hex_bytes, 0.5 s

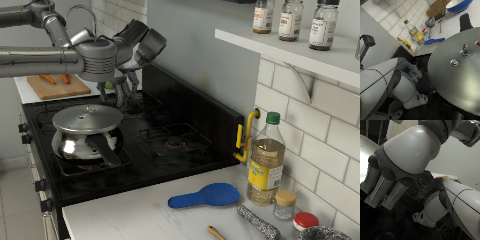R -186 476 1340, 1 100 4, -93 0 37, 30, tips 14 25 134, 26 71 135, 7 72 135, -11 69 131. L -219 475 1246, 2 100 5, -93 0 36, 39, tips 14 -21 134, 25 -77 135, 6 -76 135, -11 -75 131. Base. Camera 1561, 2 39 92, 100 -4 0

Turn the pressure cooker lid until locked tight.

7FB7FC7E1800800800DAE8008008008008008008008008008008008008037F87B3800800800C22800800800800800800800800800800800800800800800
